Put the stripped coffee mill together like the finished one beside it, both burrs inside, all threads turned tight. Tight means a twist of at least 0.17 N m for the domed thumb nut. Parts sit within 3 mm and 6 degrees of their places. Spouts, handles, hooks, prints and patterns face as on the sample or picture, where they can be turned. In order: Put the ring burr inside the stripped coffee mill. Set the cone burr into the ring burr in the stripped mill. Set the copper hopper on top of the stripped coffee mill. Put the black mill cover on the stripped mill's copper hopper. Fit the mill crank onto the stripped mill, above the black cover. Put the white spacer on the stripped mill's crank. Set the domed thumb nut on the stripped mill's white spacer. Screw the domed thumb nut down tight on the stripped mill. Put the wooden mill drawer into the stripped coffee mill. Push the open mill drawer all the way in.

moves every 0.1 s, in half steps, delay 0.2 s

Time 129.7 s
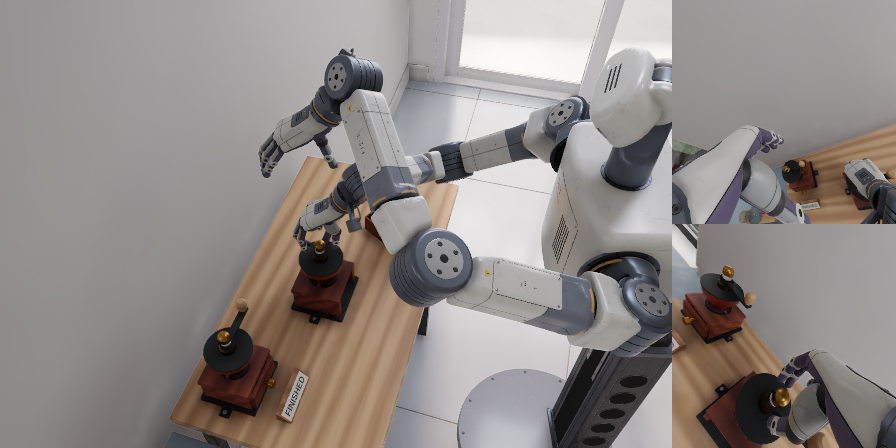C549 R475781479499600500400499503044t513514624i523574626m506574625r490540566l478539557e557768529 L474696459500600500600500493096t515512623i521394624m504394625r487393622l472396602e524681385

R503500500500494500500
R504500504500482500500l500500501
R504502507500474500500
R501500504500472500500
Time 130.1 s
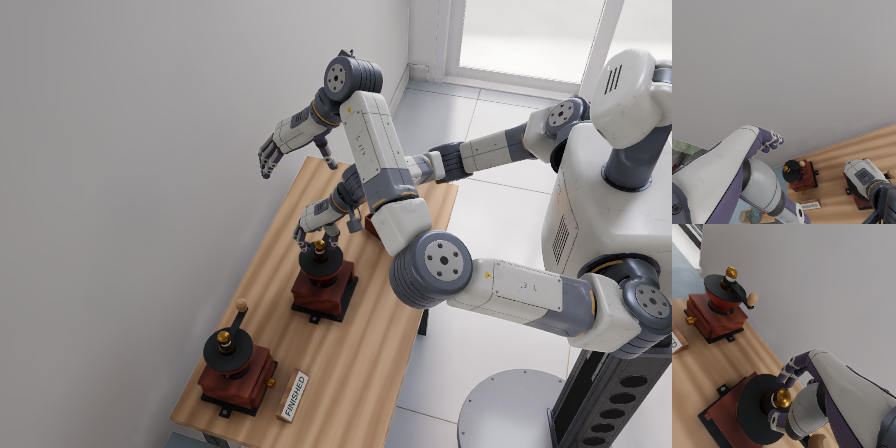C549 R476781479499600500400499497038t515520624i524573625m506574625r490540566l479539559e557768530 L474696459500600500600500493096t515512623i521394624m504394625r487393622l472396602e524681385

R500500500500468500500
R500498500500464500500
R500500500499462499500
R500500500499462499500
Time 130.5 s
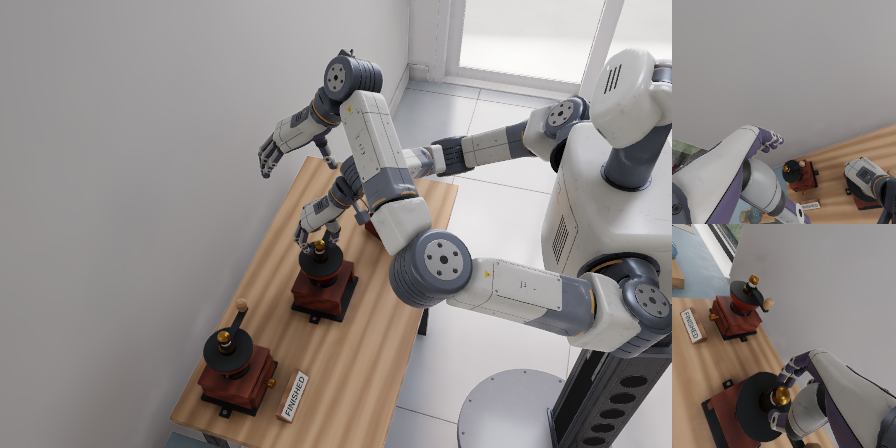C549 R476781479499600500403499474038t515520624i524573625m506574625r490540566l479539559e559766534 L474696459500600500600500493096t515512623i521394624m504394625r487393622l472396602e524681385

R500500500500460500500
R500500500500458500500
R500500500500460500500
R500500500499460501500
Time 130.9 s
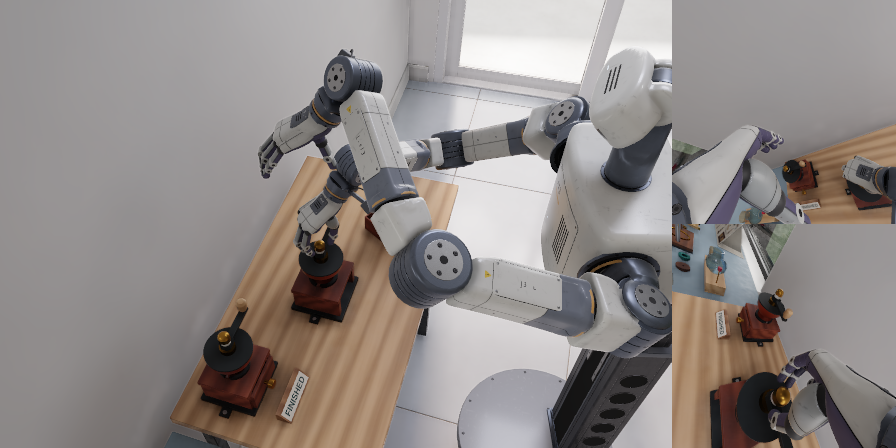C549 R476782479499600500413499451038t515520624i524573625m506574625r490540566l479539559e559764537 L474696459500600500600500493096t515512623i521394624m504394625r487393622l472396602e524681385

R501500501500464500500
R503498506500468500500
R504498507501470499500
R506498506501472499500
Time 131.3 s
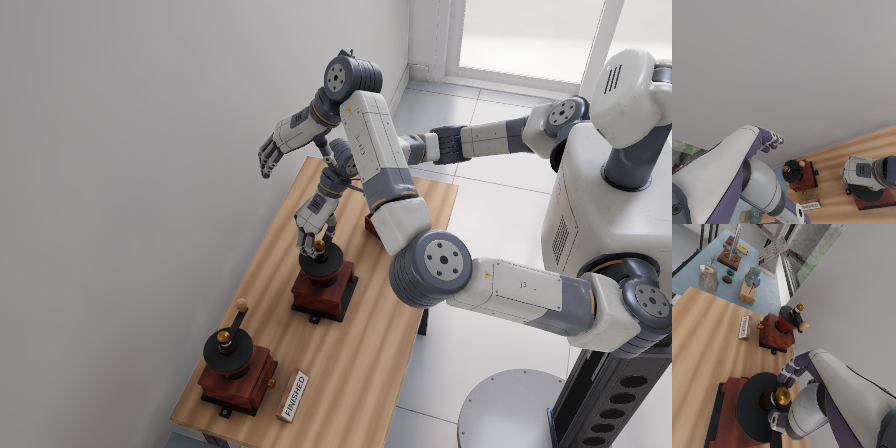C549 R476781480499600499432499427038t515520624i524573625m506574625r490540566l479539559e557761539 L474696459500600500600500493096t515512623i521394624m504394625r487393622l472396602e524681385

R504498504501478499500
hold
R500500500
hold
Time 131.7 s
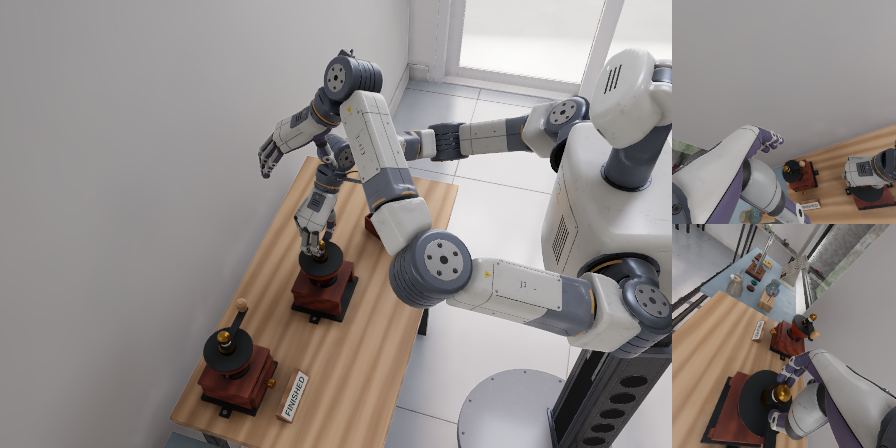C549 R477781481500600500444500417038t515520624i524573625m506574625r490540566l479539559e556759539 L474696459500600500600500493096t515512623i521394624m504394625r487393622l472396602e524681385

hold
R496502496
R493504493t500504500i500497500m500496500
hold
Rt500504500m500496500
